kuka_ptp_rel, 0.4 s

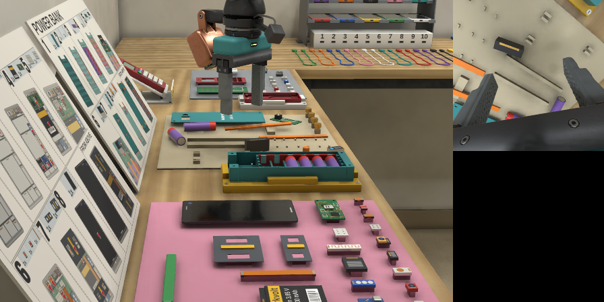R joints 24 21 77 0 82 5, 799 -325 917, 0 1 -100, 48 88 0, 78. Camera 606 818 1208, 18 -93 -31, -98 -19 1

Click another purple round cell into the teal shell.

PTP_REL {A1 2.31, A2 9.54, A3 -13.76, A4 0.13, A5 3.94, A6 21.11}
